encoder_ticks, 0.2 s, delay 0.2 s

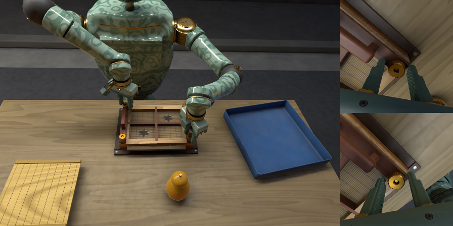R joints 140 6 -126 117 139 -58 132, 361 -23 81, 1 1 -100, -53 -85 -1, 38. L joints 82 40 -61 92 131 -138 -143, 527 238 81, -1 -2 -100, 88 47 -1, 38. Torso joints 321. Base. Camera 1026 94 800, -65 7 -76, 5 100 5
3643,2120,611,3379,3628,1390,3548,38,2976,2502,1351,3090,3534,483,419,38,321,0,0,2048

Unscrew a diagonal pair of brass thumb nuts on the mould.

3663,2105,592,3381,3645,1416,3625,12,2965,2495,1368,3091,3538,460,331,12,321,0,0,2048
